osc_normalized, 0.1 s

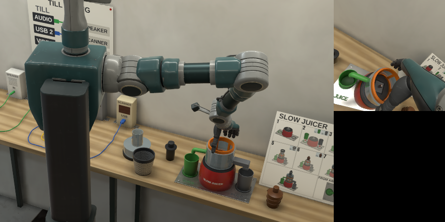R 317 -484 945, -2 2 -100, 90 -43 -2, 96, tips 16 -20 119, 21 113 120, 4 114 121, -13 113 118, -27 108 100. Base. Camera -1188 -296 1989, 85 1 -52, 5 -100 6

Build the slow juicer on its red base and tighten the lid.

[0.000, 0.001, 0.008, 0.000, 0.000, 0.000, -1.00, 0.000, 0.015, 0.003, 0.000, -0.011, 0.008, 0.000, -0.008, 0.006, 0.000, -0.006, 0.000, -0.003, -0.015, 0.016, 0.000, 0.000, 0.000]
